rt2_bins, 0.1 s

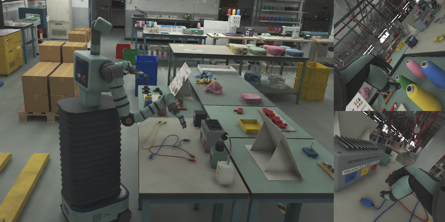R 378 -537 111, 28 -30 -91, -33 -92 20, 25, tips 13 21 104, 17 58 105, 3 58 105. L 501 172 198, 29 -31 -91, -58 70 -42, 40, tips 13 -13 105, 18 -66 105, 3 -65 105. Base. Camera -830 -2050 914, 54 77 -34, 83 -56 5

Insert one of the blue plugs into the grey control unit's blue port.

0 128 128 128 128 128 128 176 128 128 128 128 128 128 128 128 128 128 128 128 128 128 128 128 128 128 128 128 128 128 128 128 128 128 128 129
